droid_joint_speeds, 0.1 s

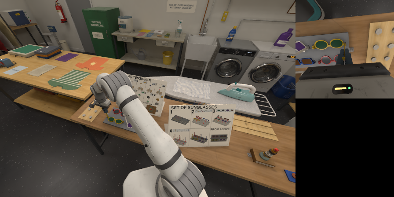R joints -29 55 74 1 52 60, 635 323 945, -2 1 -100, 53 85 0, 3. Torso joints 601. Base. Head -13 44. Camera 2 131 1637, 70 -16 -69, -22 -97 0

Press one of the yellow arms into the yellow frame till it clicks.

[-0.01, -0.05, 0.06, 0.00, -0.01, 0.01, 1.00, 0.000, 0.000, 0.000, 0.00, 0.00, 0.00]
